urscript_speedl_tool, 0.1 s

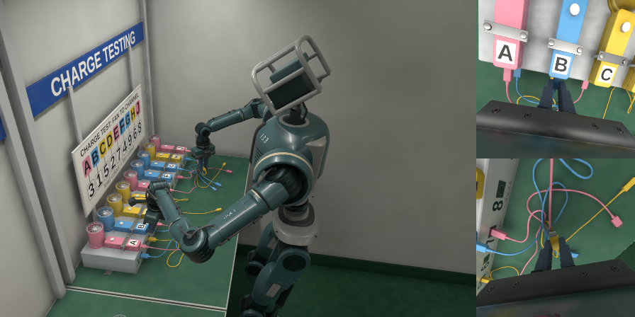R -109 991 1476, 3 100 -2, 81 -1 58, 15. L -268 969 1009, -20 98 9, 12 -7 99, 11. Base. Camera 1068, 3 53 85, 100 -6 0

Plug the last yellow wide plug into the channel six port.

speedl(in_tool([-0.056, -0.262, -0.001, -0.05, 0.04, -1.50]), a=5) # right
rq_move(254) # right
speedl(in_tool([0.000, 0.000, 0.000, 0.00, 0.00, 0.00]), a=5) # left
rq_move(255) # left
set_base([0.000, 0.000, 0.00])
